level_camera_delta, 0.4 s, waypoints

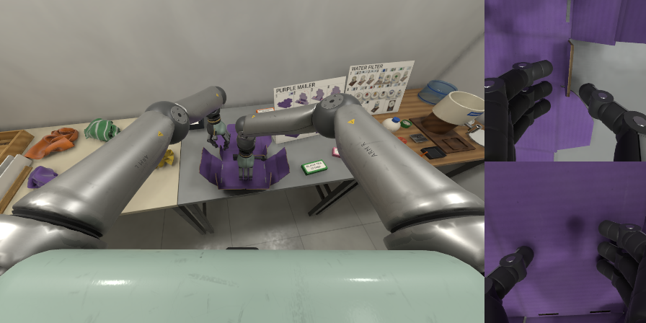R 15 711 425, 0 100 -1, 1 -1 -100, 66, tips 0 -43 145, 23 41 146, 0 41 146, -23 41 147. L -114 652 546, 8 99 -14, -100 9 0, 27, tips 0 24 145, 23 -21 147, 0 -21 147, -23 -22 146. Base. Head 0 56. Camera 1551, 0 83 56, 100 0 0

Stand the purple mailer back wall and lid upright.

R501516499499499499498t500500500i500500500m500497500r500497501 L498523498500500498491t500495500i500504500m500505500r500505501 B500500500
